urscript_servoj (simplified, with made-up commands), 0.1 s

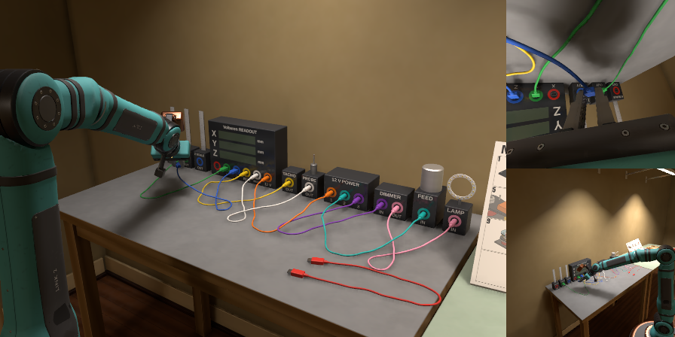R joints -43 1 114 27 18 -32, 576 533 83, 45 62 -65, -81 59 0, 16. Camera 23 -783 561, 50 80 -34, 84 -54 -3
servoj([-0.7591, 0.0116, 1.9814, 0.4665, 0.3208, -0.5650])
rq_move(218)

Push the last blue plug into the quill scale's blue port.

servoj([-0.8082, 0.0419, 1.9521, -0.0411, 0.2692, 0.0449])
rq_move(255)
